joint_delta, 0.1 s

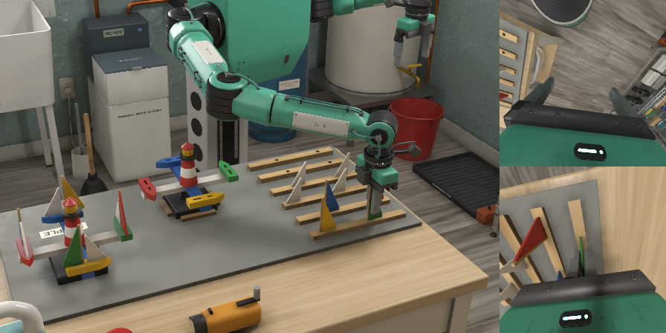R joints 85 22 -90 59 87 -86 140, 758 -178 898, 0 1 -100, 97 -24 0, 8. L joints 106 58 -86 120 -74 101 -116, 471 262 1094, 0 1 -100, 0 100 1, 110. Torso joints 608. Base. Camera 1748 -1349 1833, -68 55 -48, 62 78 1

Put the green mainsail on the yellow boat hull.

R500500500500500500500492 B500500500
